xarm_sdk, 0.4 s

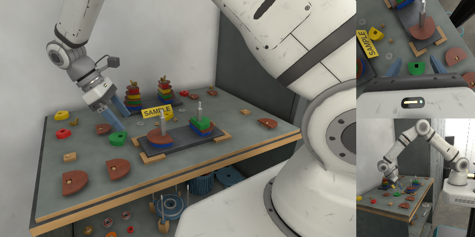R 528 176 86, -24 -45 -86, -88 47 0, 76. Base. Camera -33 296 372, 78 -42 -46, -48 -88 -1
arm.set_servo_cartesian([527.9, 176.0, 85.7, 179.9, -30.5, -117.9])
arm.set_gripper_position(590)
base.move(0.0, 0.0, 0.0)

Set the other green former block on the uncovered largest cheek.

arm.set_servo_cartesian([534.3, 190.0, 54.2, 179.7, -30.2, -119.5])
base.move(0.1, 0.0, 0.0)
